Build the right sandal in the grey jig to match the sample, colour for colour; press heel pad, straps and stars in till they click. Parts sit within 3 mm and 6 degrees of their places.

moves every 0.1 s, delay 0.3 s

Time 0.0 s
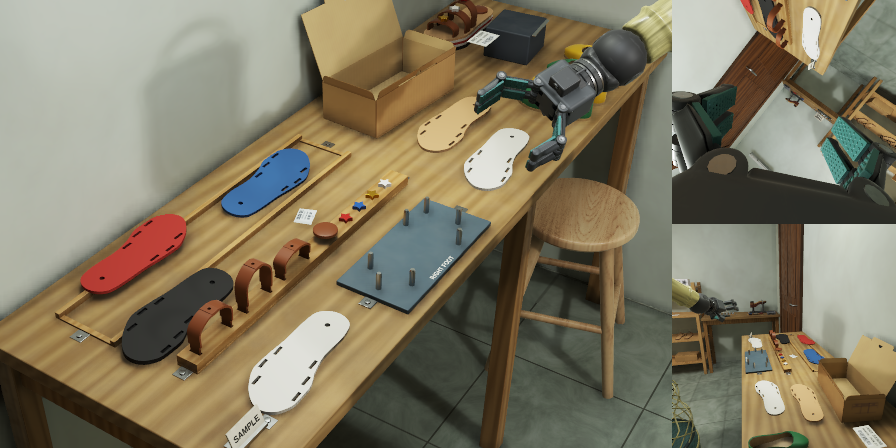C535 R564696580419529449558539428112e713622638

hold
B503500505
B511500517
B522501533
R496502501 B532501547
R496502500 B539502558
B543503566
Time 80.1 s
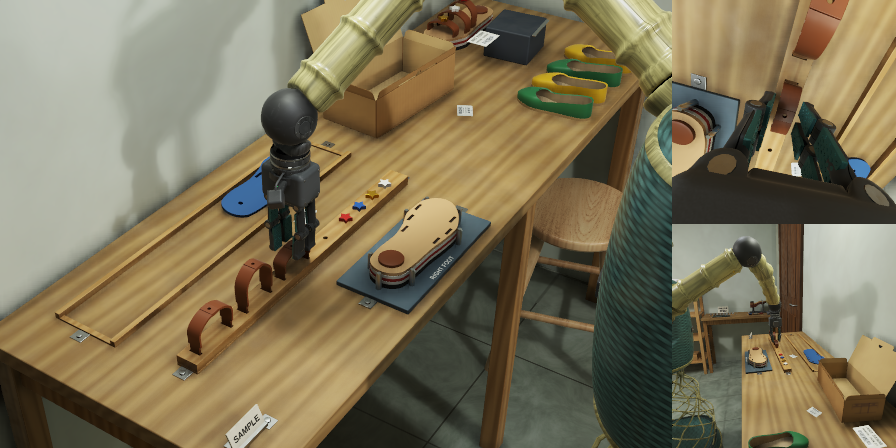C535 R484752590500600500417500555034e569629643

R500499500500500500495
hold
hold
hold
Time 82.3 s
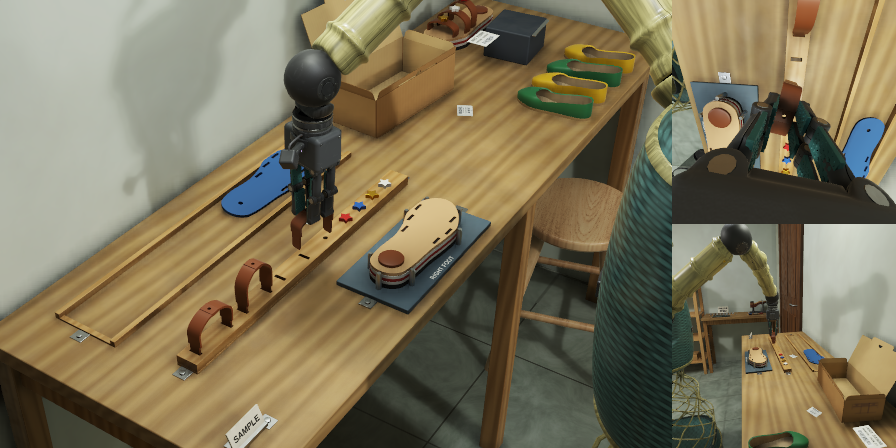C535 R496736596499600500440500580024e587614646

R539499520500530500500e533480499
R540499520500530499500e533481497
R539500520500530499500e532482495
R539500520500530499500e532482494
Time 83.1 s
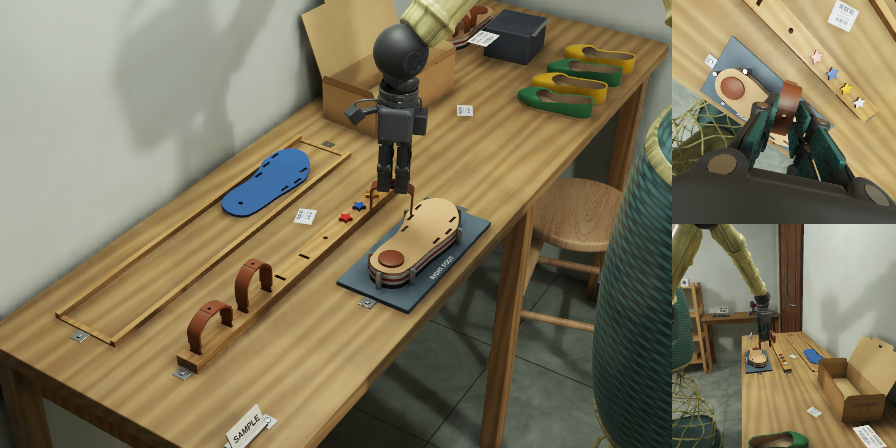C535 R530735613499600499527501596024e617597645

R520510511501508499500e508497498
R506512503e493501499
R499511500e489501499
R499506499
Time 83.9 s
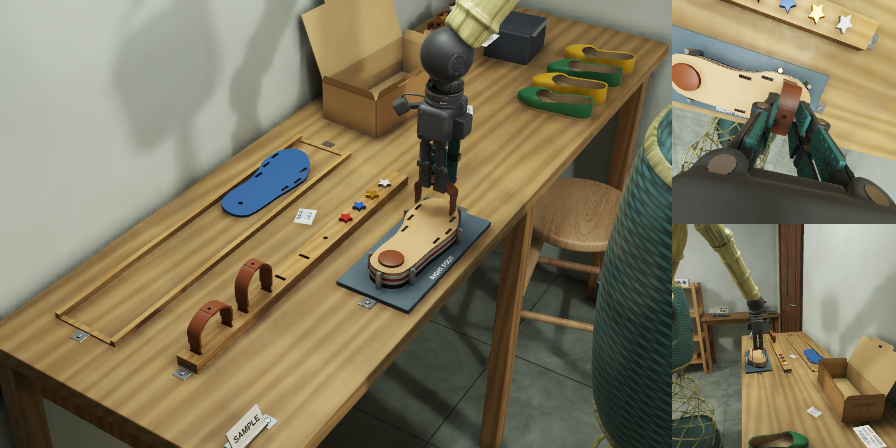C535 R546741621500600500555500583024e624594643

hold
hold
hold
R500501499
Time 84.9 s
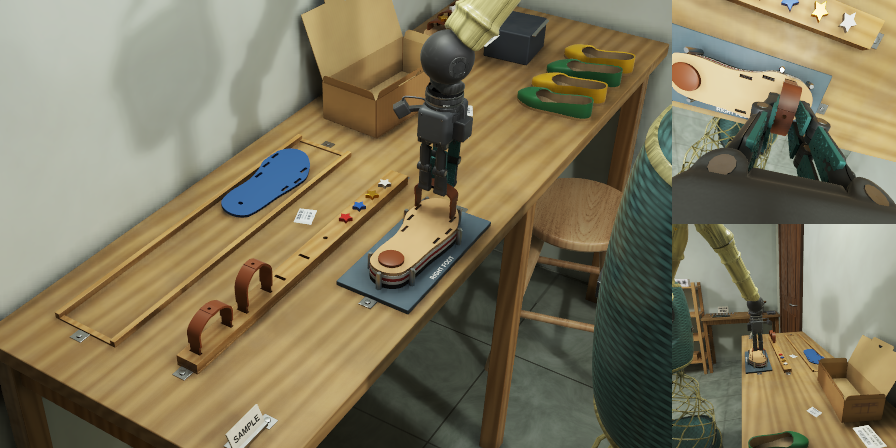C535 R546743621500600499555501583024e622595643

R500505500
R500505500
R500505500
R500505500
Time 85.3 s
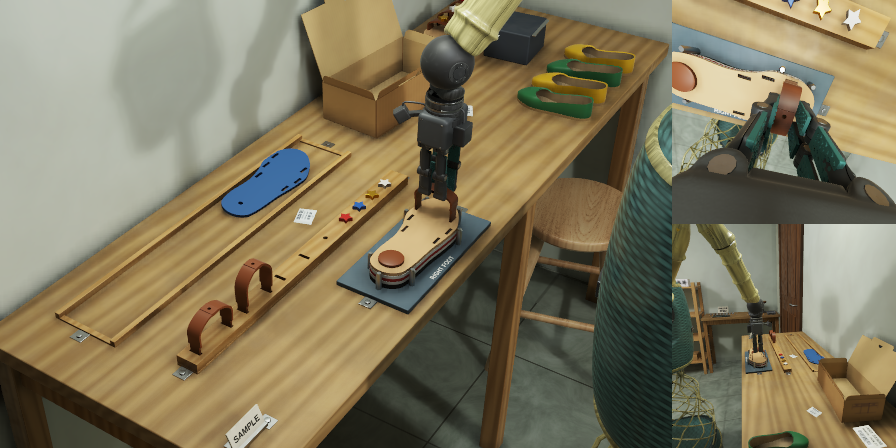C535 R546745621500600499555501584024e620595643

R500505499
R500505499
R500504500
R500504500
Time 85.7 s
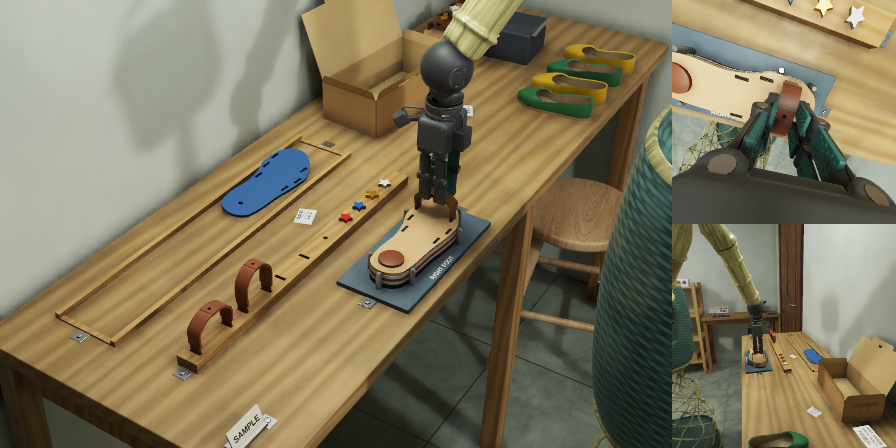C535 R546747621500600499555501583024e618596643

R500505500
R500504499
hold
R500500500
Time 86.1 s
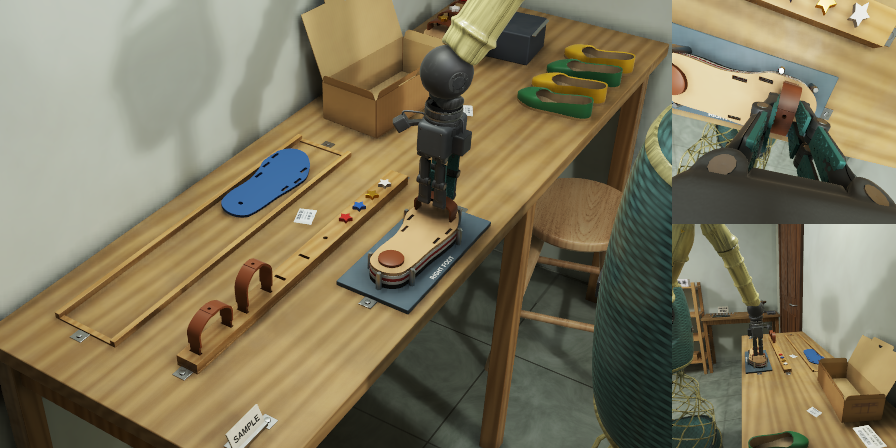C535 R546749621500600499555501583024e616596643

hold
hold
hold
hold
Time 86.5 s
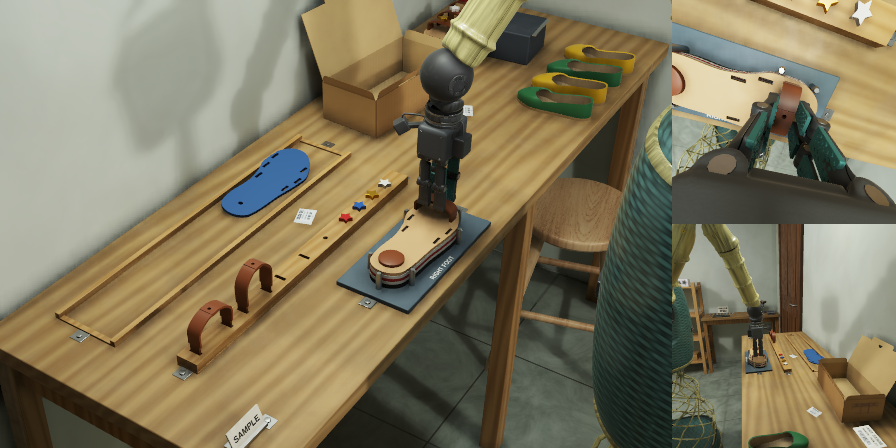C535 R546750621500600499555501583024e616596643

hold
R500504499
R500507499
R500511499
R500514499
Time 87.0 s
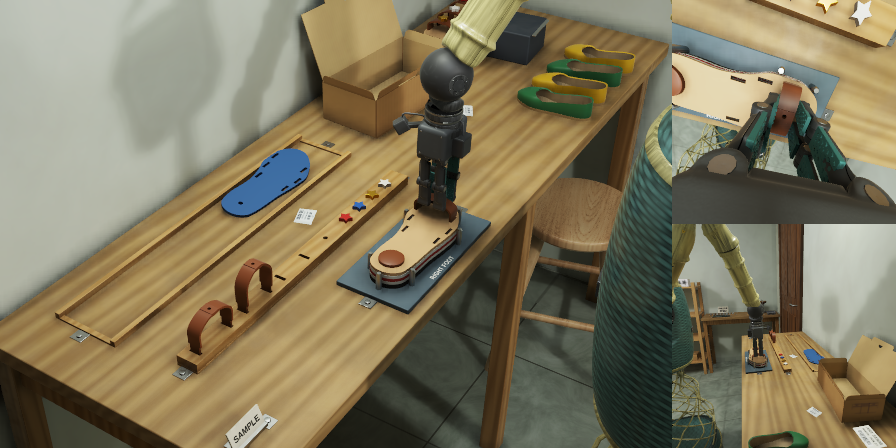C535 R546750621500600499555501583024e615596642

R500514500
hold
R500514500
hold
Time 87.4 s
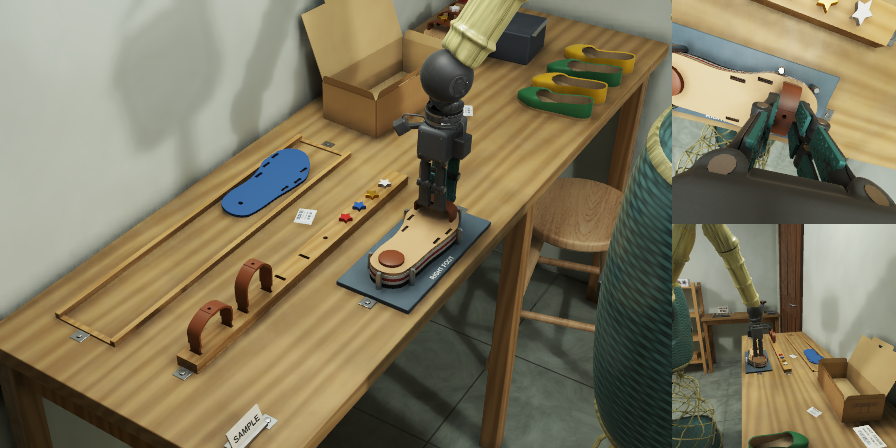C535 R546750621500600500555500584024e614596642

R500513500
R500507500
R500501500
R500500500
R500500499500500499510
R499500499500501499508
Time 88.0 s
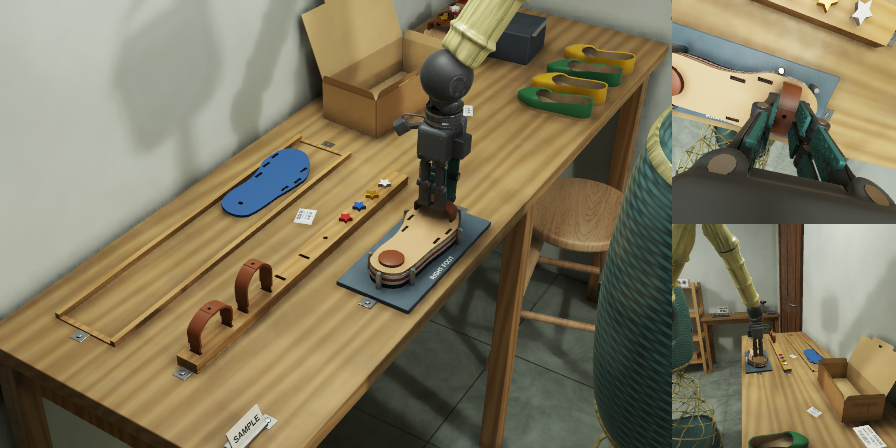C535 R546750621500600500555500584024e615596642

hold
hold
hold
hold
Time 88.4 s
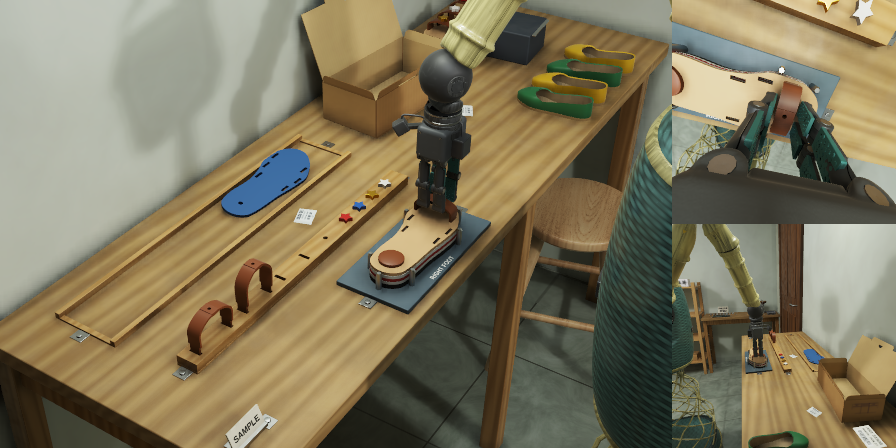C535 R546750621501600500556500583032e614596641

R500491500
R499482499500499501500e519497504
R493472493500498502500
R484469486500495502500
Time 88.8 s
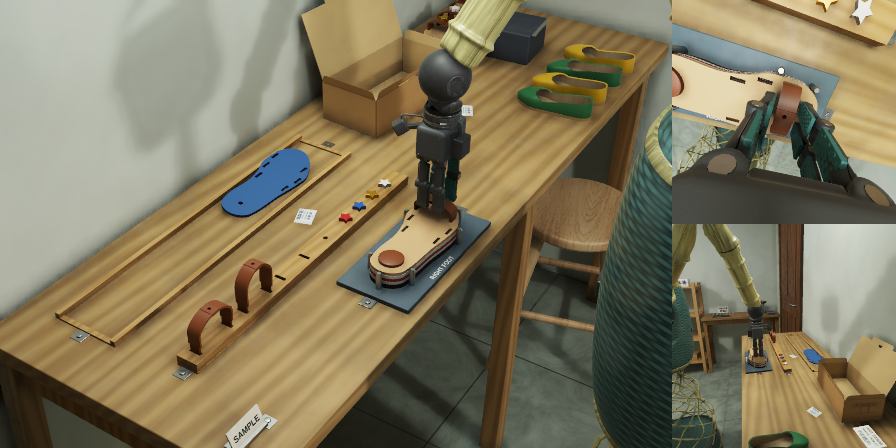C535 R546750621501600500556500583032e615596641

R471475476501489504500
R461484468502484508500e483497489
R457492465503480511500e475497486
R456496464504477512504e470496480
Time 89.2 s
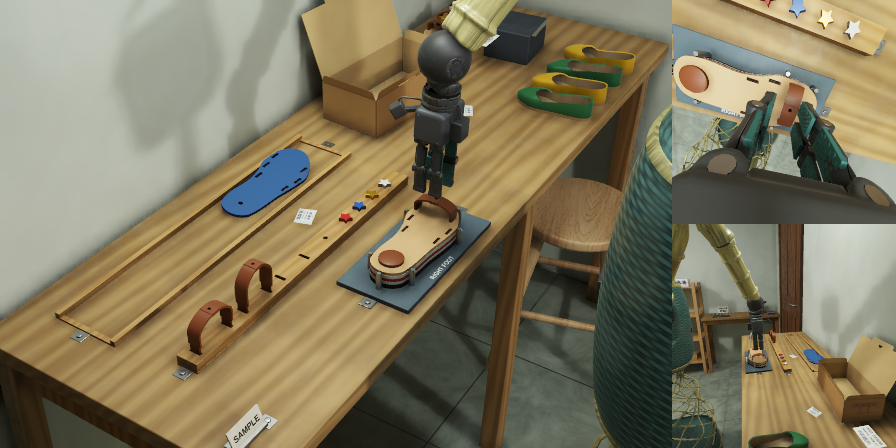C535 R541738617498600500551501586032e620593640

R456499463505476512500e466495473
R456500463506477512506e465494467
R456500463507477510500e464496466
R457500463507477508503e463500470
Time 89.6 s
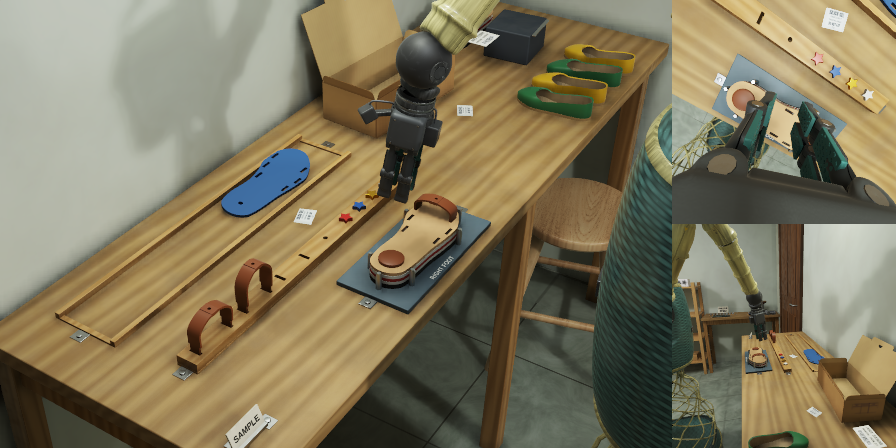C535 R523735602482598503522501598036e608591631

R456501464507477504500e463508481
R457501464507477500500e462517492
R457501464506477496500e462526504
R457501464505477493500e459532508
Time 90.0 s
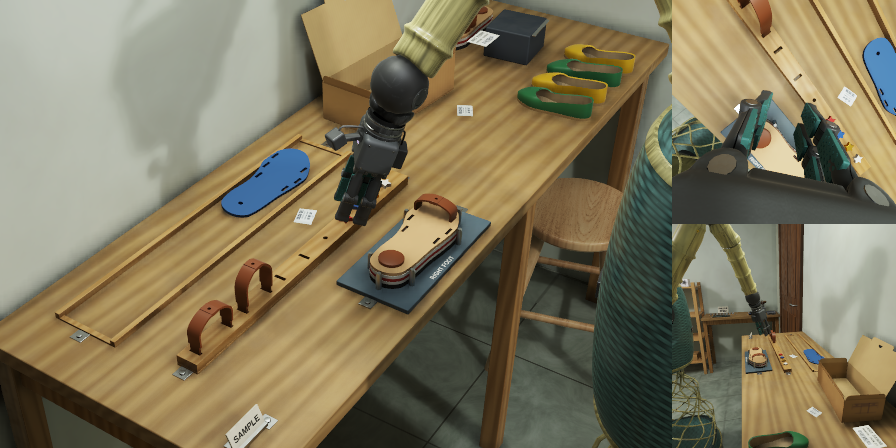C535 R504735586469595504488492599041e591591619

R458501465504477491500e456538508
R458501464503477489500e454541504
R459501464502477488500e453543498
R459501464502477488500e453543490
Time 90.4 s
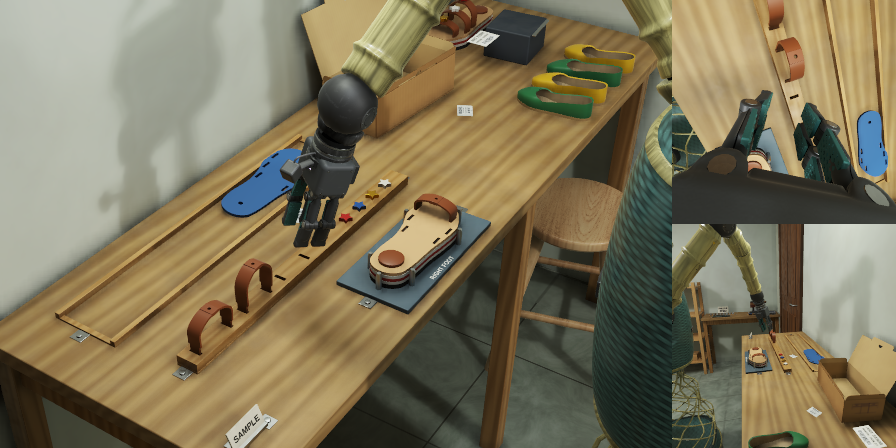C535 R485735571476597503455486588041e574605621

R459502464501479490500
R460504465500483492500
R467506471499489495500
R476510479499495498500e478522483
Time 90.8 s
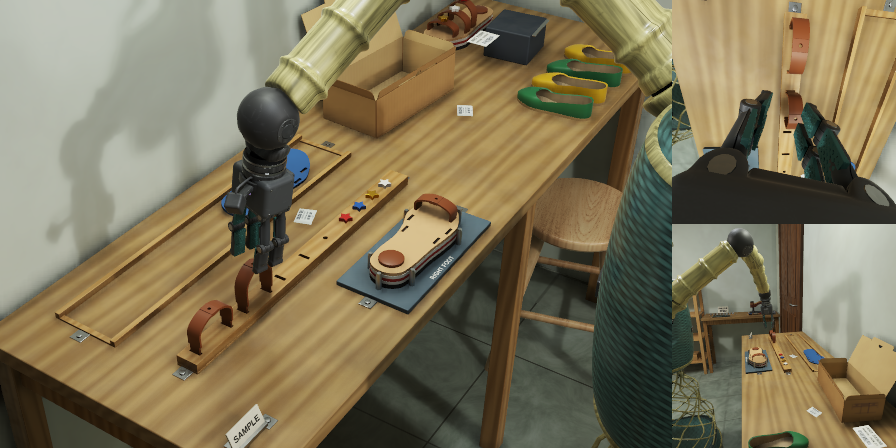C535 R467735556494600501426494567041e553623617

R487511490e487515491
R496512497500499501500e494508497
R500509501
R501506500
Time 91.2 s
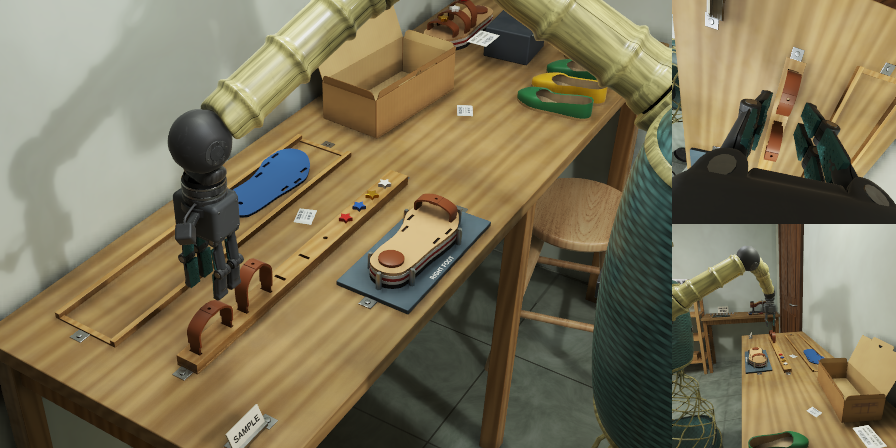C535 R454738545501600500417501556041e543633609

hold
hold
hold
hold
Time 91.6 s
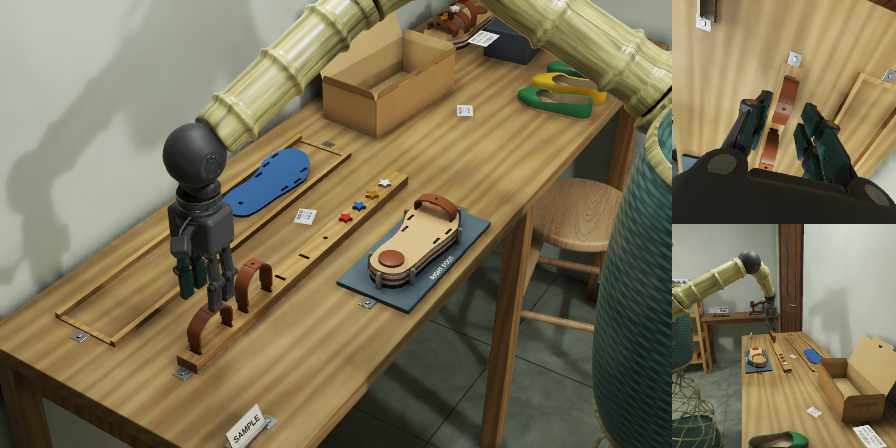C535 R454742545500600500417500555041e542634609

R500500500
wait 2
R500507501500500500493
R500514501
R500516501
R500513500
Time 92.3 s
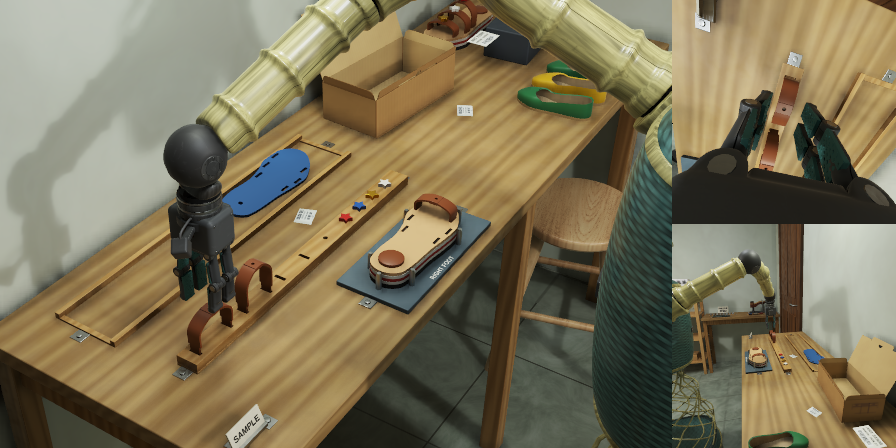C535 R453742545500600500417500555041e542634609

R501510500
R501506500
R500503500
hold
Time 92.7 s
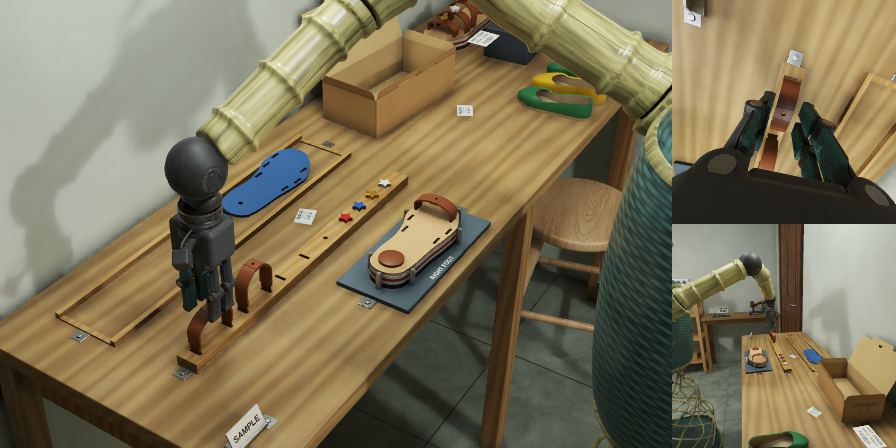C535 R454748545500600500417500555034e540637609

R500500500500500500495
hold
hold
hold
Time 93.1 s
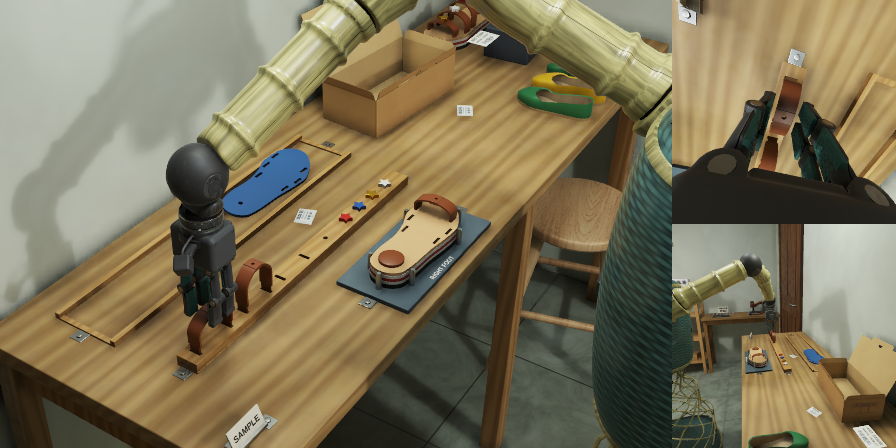C535 R454750545500600500417500555034e540637609

R500499499500500500496
hold
R500500500500500500489
hold
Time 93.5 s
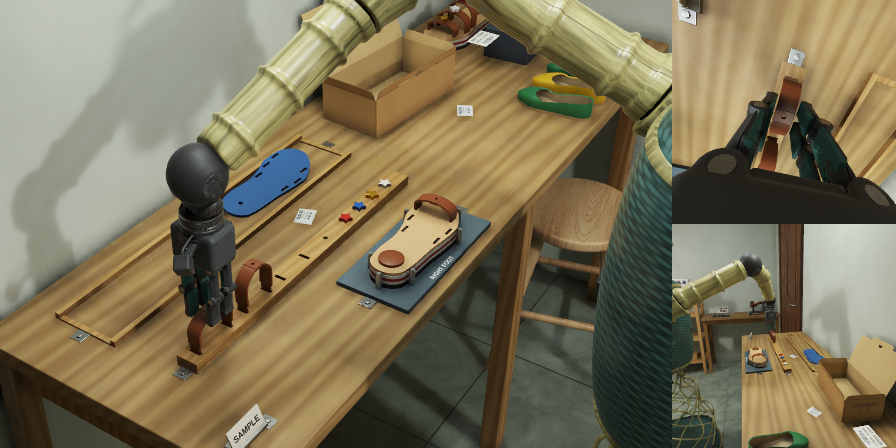C535 R454749545500600500417500555026e540637609

hold
hold
hold
hold
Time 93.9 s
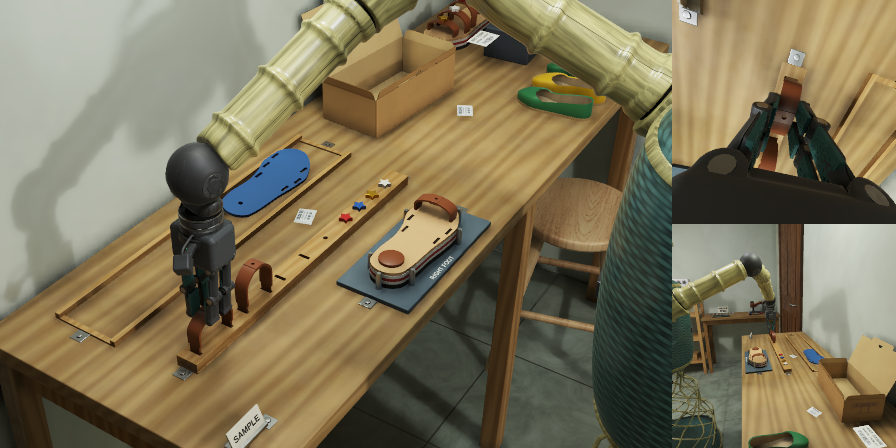C535 R454749545500600500417500555024e540637609

R500492500e502498502
R501481500e505493503
R503467500500502500500e510484503
R509460501500505500500e516476504
R525466505500510500500e523469508
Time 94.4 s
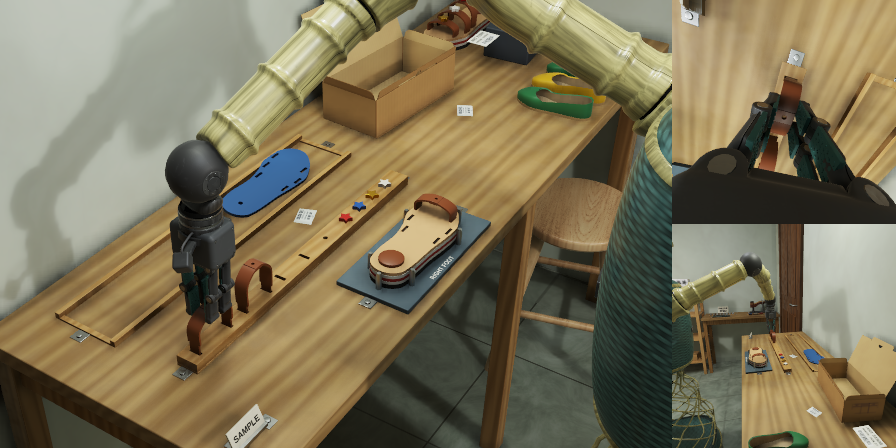C535 R454746545500600500417500555023e541636609

R542480509500516500500e529466512
R551491513500520499500e532466514
R553497515500523499500e533468513
R553500518500524499500
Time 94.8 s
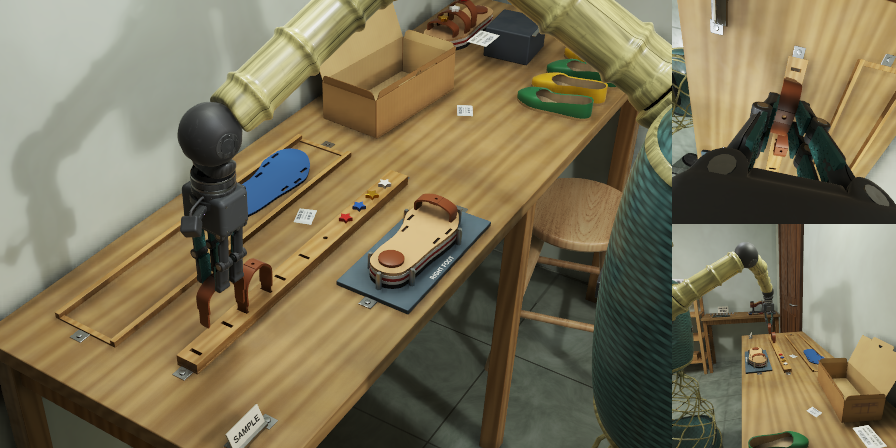C535 R464733547499600500426499567023e551623613

R553500520500523499500
R552500523500523499500
R550500526500524499500e537474510
R548500529500524499500e538477512
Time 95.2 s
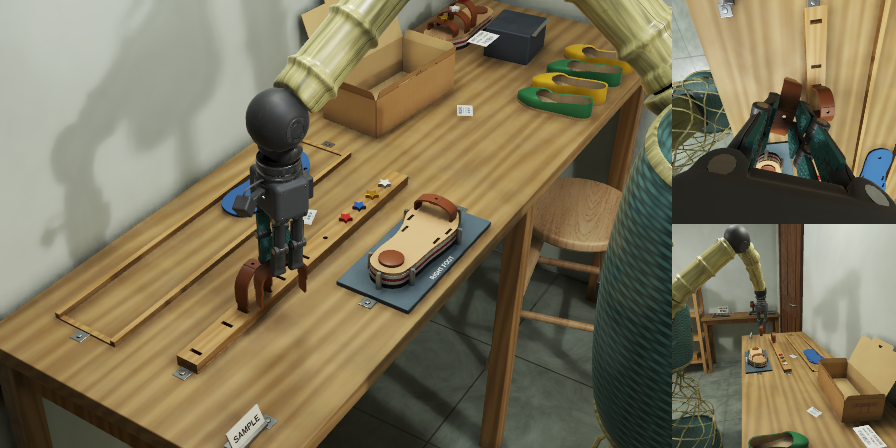C535 R486732554499600500452500588023e566609617

R546500533500524499500e539478510
R545500536500524499500e540479509
R543500538500524499500e540481509
R540500540501523499500e539483509
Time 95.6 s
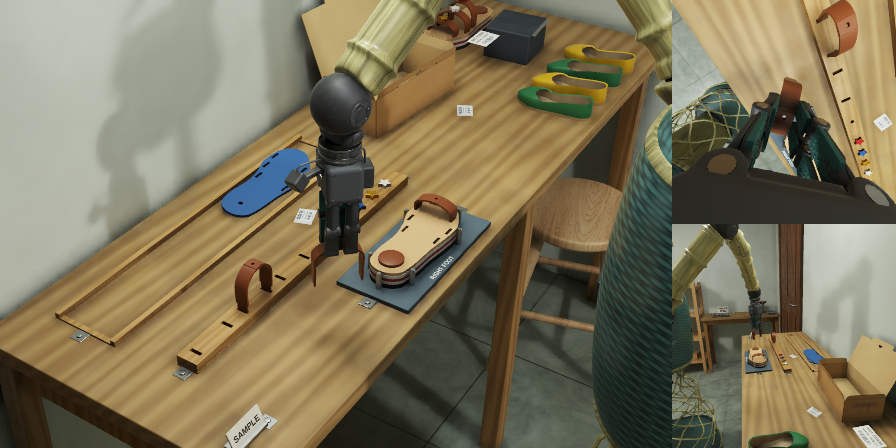C535 R507732567499600500486500599023e583598621

R537500542501523499500e539486509
R535500545500524499500e539488508
R533500547500524499500e538490508
R530500548501521499500e536493510
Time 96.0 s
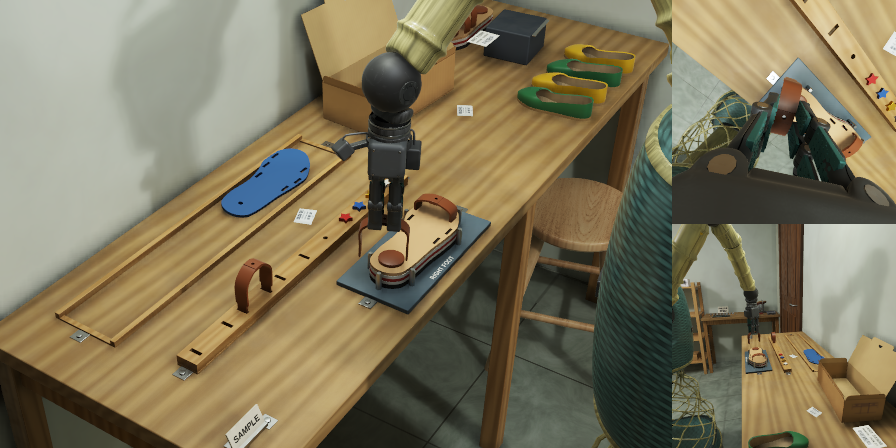C535 R525732584500600500521500598023e601590626

R527501547501518499500e533496511
R521504541501512500500e525499510
R516508532501506500500e514502509
R508511518e501502504
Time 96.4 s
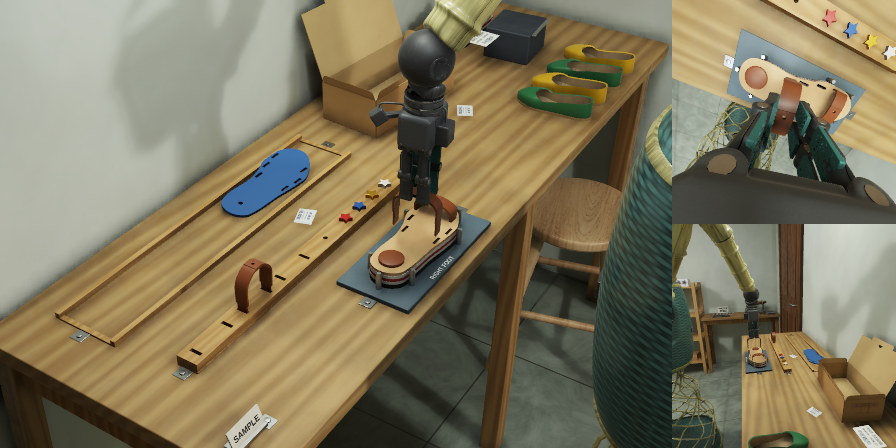C535 R538732603500600499550501586023e617588631

R502512506501501499500e491502499
R499510500e489502497
R499506499e494501499
Re498500500
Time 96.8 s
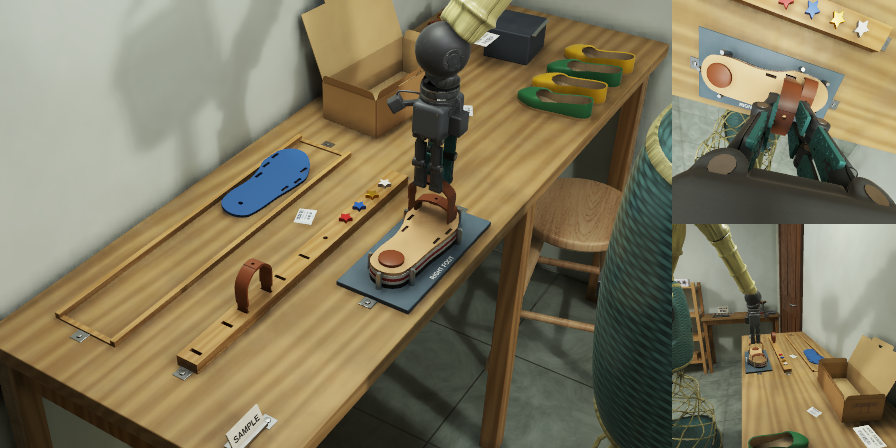C535 R543736612500600500555500583023e620589634

hold
hold
hold
hold
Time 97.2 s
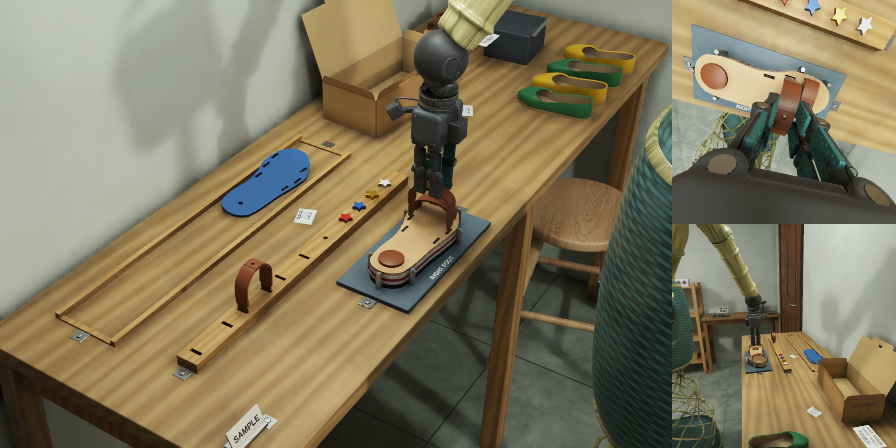C535 R543738612501600500555500583023e618589633

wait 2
R500501500
R500503500500500501500
R500505500
R501505500
R500505500
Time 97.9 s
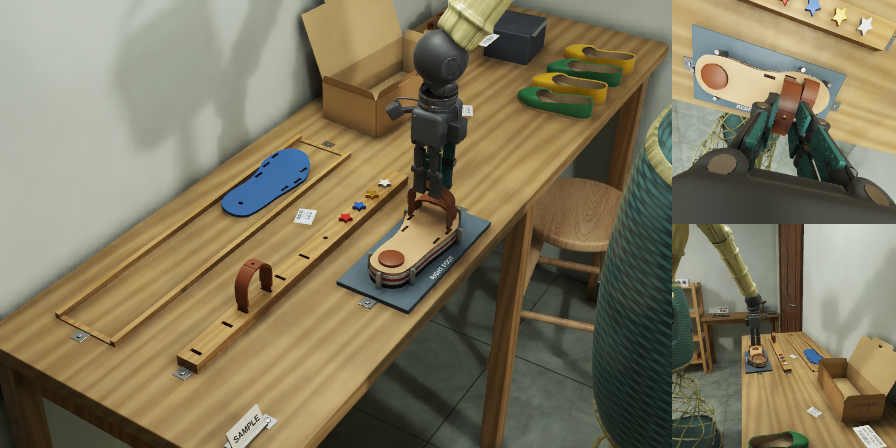C535 R543738612501600500555500583023e618589633

R500505500
R500505500
R500504499
R500504499
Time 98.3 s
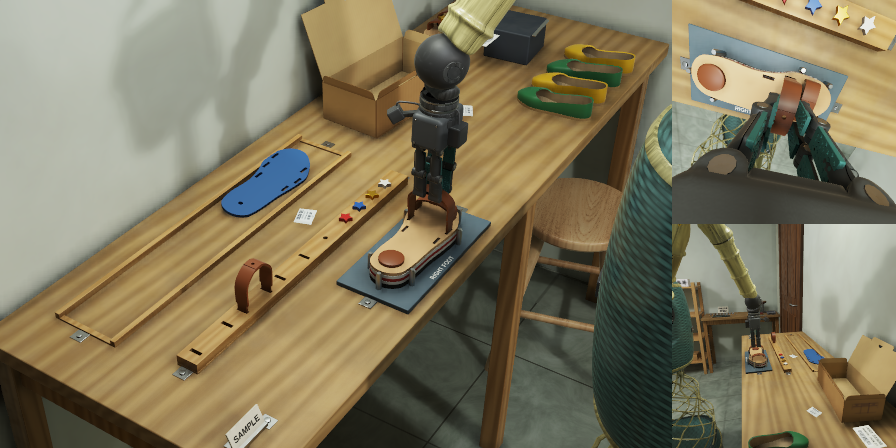C535 R543740612500600500555500583023e616589633

R500505500
R500505500
R500505500
R500505500
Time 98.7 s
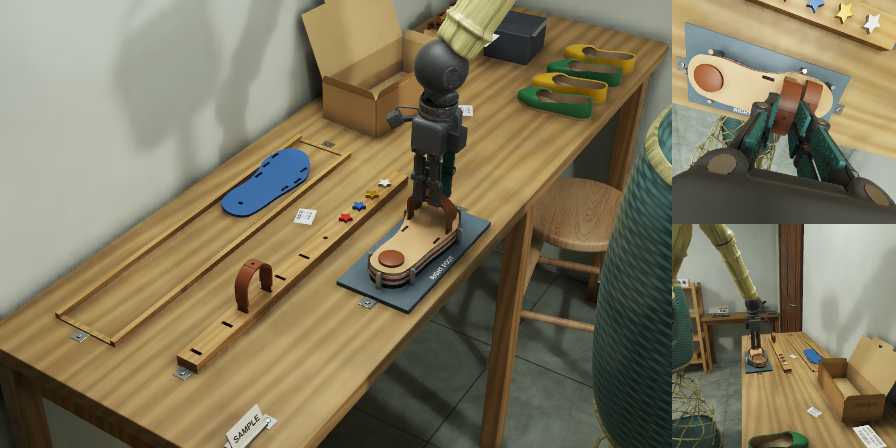C535 R543743612500600500555500583023e613590633

R500505500
R500505499e496502501
R500505499e496502501
R500503500e497501500
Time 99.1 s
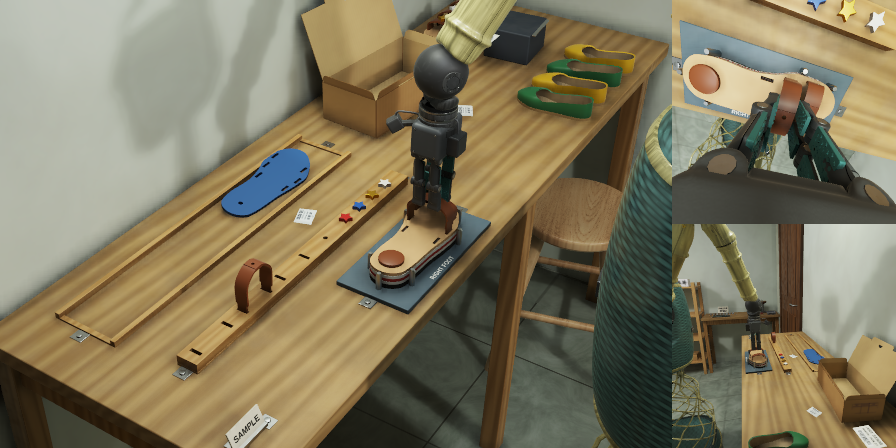C535 R543745612500600500555500583023e611590632

R500501500e499500500
R500500499
hold
R500500500
